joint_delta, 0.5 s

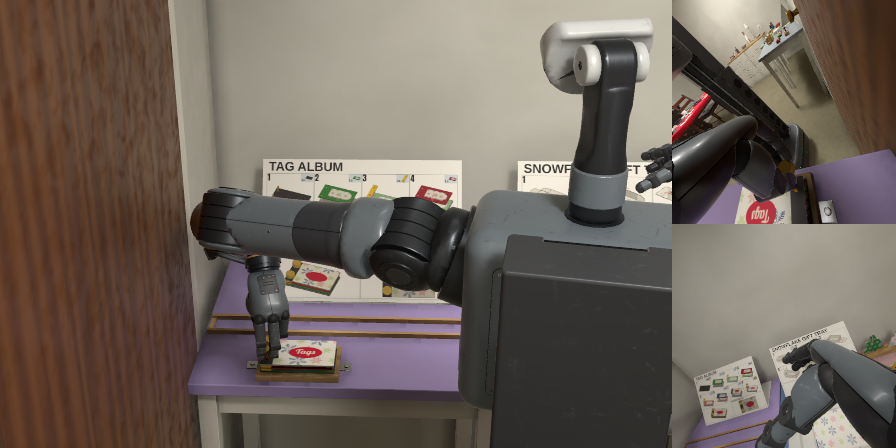R joints 17 45 7 127 -111 69 -113, 490 -92 1213, 12 86 -50, 99 -15 -1, 96, tips 17 -13 122, 29 106 123, 6 107 125, -18 107 121. L joints 30 83 -58 62 -72 98 11, 367 534 871, 1 3 -100, 86 52 2, 16, tips 16 -30 123, 25 -63 124, 6 -64 125, -14 -42 56. Torso joints 702. Base. Camera -1015 39 1787, 88 23 -42, 25 -97 -1

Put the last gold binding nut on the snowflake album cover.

L531446496410498514506485t501488497i499505498m500507497r500500500 B500500500
